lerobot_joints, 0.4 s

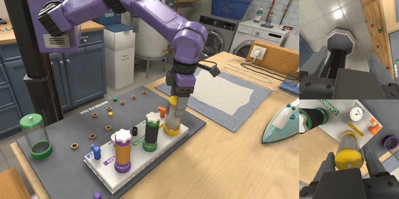R joints 120 19 -61 59 71 -91 149, 469 -654 156, 0 0 -100, 12 99 0, 66. L joints 126 5 77 87 95 101 -136, 417 -75 247, 0 0 -100, 0 -100 0, 94. Torso joints 750. Base. Camera 244 -1115 509, 23 79 -56, 97 -22 8
{"right_j1.pos": 119.6, "right_j2.pos": 19.0, "right_j3.pos": -61.0, "right_j4.pos": 58.9, "right_j5.pos": 71.4, "right_j6.pos": -90.6, "right_j7.pos": 149.0, "right_grip.pos": 70, "left_j1.pos": 126.2, "left_j2.pos": 5.1, "left_j3.pos": 76.6, "left_j4.pos": 86.6, "left_j5.pos": 95.4, "left_j6.pos": 101.4, "left_j7.pos": -136.1, "left_grip.pos": 100, "t1.pos": 750.4, "forward.pos": 0.0, "left.pos": 0.0, "turn_left.pos": 0.0}

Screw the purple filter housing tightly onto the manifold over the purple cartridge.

{"right_j1.pos": 125.2, "right_j2.pos": 17.0, "right_j3.pos": -61.1, "right_j4.pos": 57.6, "right_j5.pos": 69.1, "right_j6.pos": -96.5, "right_j7.pos": 149.4, "right_grip.pos": 73, "left_j1.pos": 126.2, "left_j2.pos": 5.1, "left_j3.pos": 76.5, "left_j4.pos": 86.6, "left_j5.pos": 95.4, "left_j6.pos": 101.4, "left_j7.pos": -136.2, "left_grip.pos": 100, "t1.pos": 750.4, "forward.pos": 0.0, "left.pos": 0.0, "turn_left.pos": 0.0}
